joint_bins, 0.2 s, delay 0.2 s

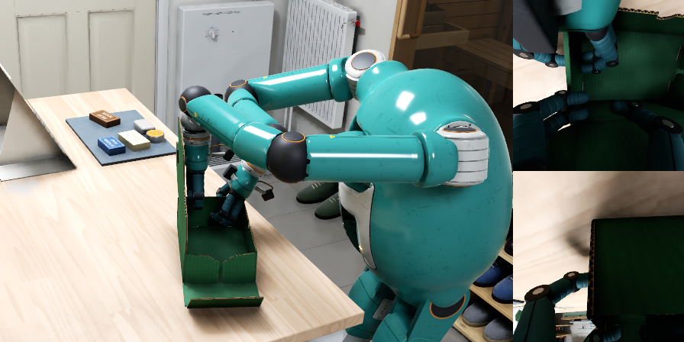R joints 71 40 -68 125 40 -101 6, 433 -78 23, 53 -6 -85, 9 100 -1, 10, tips 0 -10 126, 12 17 131, -12 16 129. L joints 98 18 -71 68 87 -98 -27, 481 -44 78, -2 11 -99, 11 99 11, 26, tips 0 22 130, 12 -21 131, -12 -20 130. Torso joints 478. Base. Camera 761 1395 900, -25 -86 -44, -97 24 7

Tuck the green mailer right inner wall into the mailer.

128 128 128 129 128 127 128 0 128 128 128 128 128 128 128 128 128 130 129 126 129 130 130 129 53 128 128 128 128 128 128 128 128 129 128 128 128 128
